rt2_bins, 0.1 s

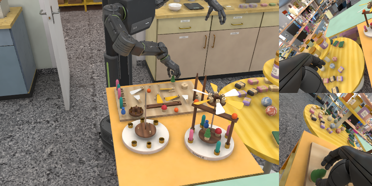R 429 -43 70, 0 0 -100, 90 43 0, 28, tips 12 19 104, 20 60 105, 5 59 105, -8 34 56, -18 33 50. L 549 149 400, 0 0 -100, -100 0 0, 81, tips 13 10 103, 18 -89 104, 3 -90 105, -11 -90 102, -24 -88 86. Base. Camera 1245 -1246 909, -56 61 -56, 74 67 -1

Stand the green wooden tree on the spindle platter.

0 128 128 128 128 128 128 176 128 131 128 128 127 128 128 126 128 128 128 128 128 128 128 128 128 128 128 128 128 0 128 128 128 128 128 128 128 128 128 128 128 128 128 128 128 128 128 128
